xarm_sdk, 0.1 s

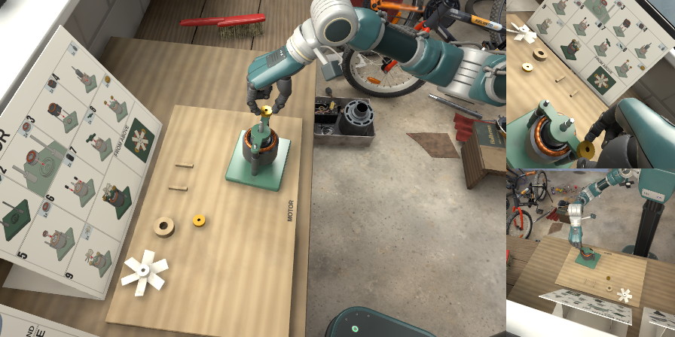R 527 -241 138, -1 1 -100, 89 45 0, 10, tips 14 30 124, 16 64 125, 7 45 70, -10 42 61, -22 41 56. Camera 365 280 721, 19 -53 -83, -93 -37 3
arm.set_servo_cartesian([526.9, -240.9, 138.1, 179.9, -0.8, 117.0])
arm.set_gripper_position(87)
arm.move_thumb(13.9, 29.5, 124.1)
arm.move_index(16.5, 63.9, 125.0)
arm.move_middle(6.6, 44.6, 69.5)
arm.move_ring(-9.8, 42.4, 61.4)
arm.move_little(-22.0, 40.8, 55.7)

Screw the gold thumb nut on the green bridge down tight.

arm.set_servo_cartesian([525.9, -240.9, 138.5, 180.0, -0.8, 117.0])
arm.set_gripper_position(124)
arm.move_thumb(15.3, 25.4, 124.1)
arm.move_index(15.0, 68.0, 125.0)
arm.move_middle(6.6, 44.6, 68.7)
arm.move_ring(-9.8, 42.4, 61.1)
arm.move_little(-21.6, 40.9, 55.0)
